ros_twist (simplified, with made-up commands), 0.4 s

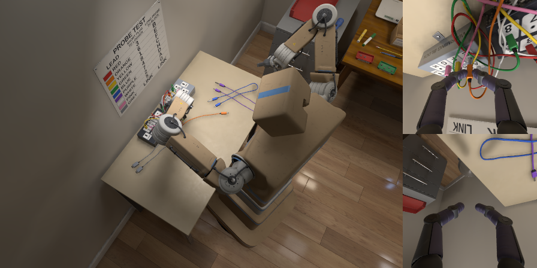R 383 -373 157, 53 -27 -80, 45 89 0, 21, tips 0 -19 146, 0 18 146. L 571 111 105, 59 -16 -79, 24 97 -2, 6, tips 0 12 145, 0 -11 146. Base. Camera -131 543 1389, 32 -28 -90, -69 -73 -2

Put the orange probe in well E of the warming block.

right_twist: {linear: {x: 0.000, y: 0.000, z: 0.000}, angular: {x: 0.00, y: 0.00, z: 0.00}}
right_gripper: {position: 0.020}
right_thumb: {thumb_x: 0.000, thumb_y: 0.000, thumb_z: 0.000}
right_index: {index_x: 0.000, index_y: 0.000, index_z: 0.000}
left_twist: {linear: {x: 0.000, y: 0.001, z: -0.003}, angular: {x: 0.01, y: 0.00, z: -0.14}}
left_gripper: {position: 0.000}
left_thumb: {thumb_x: 0.000, thumb_y: -0.006, thumb_z: -0.003}
left_index: {index_x: 0.000, index_y: 0.005, index_z: -0.004}
cmd_vel: {linear: {x: 0.000, y: 0.000}, angular: {z: 0.000}}
